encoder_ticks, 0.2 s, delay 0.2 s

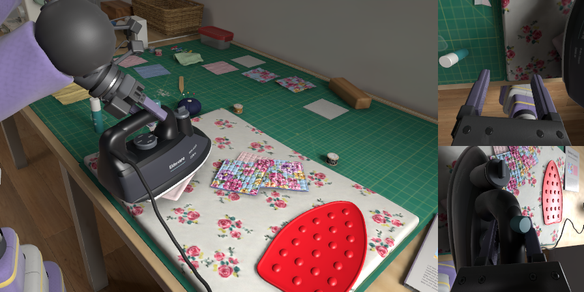R joints 127 15 -111 125 -115 87 68, 383 -22 198, 72 -15 -68, 43 -66 61, 30. L joints 140 58 -120 131 -83 78 -104, 330 171 195, 25 3 -97, 14 -99 0, 54. Torso joints 300. Camera 260 -617 530, 34 77 -55, 93 -37 5
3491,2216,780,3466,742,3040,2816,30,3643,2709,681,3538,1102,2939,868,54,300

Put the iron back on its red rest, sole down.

3512,2314,763,3462,725,2999,2722,0,3642,2708,680,3538,1101,2938,869,54,300
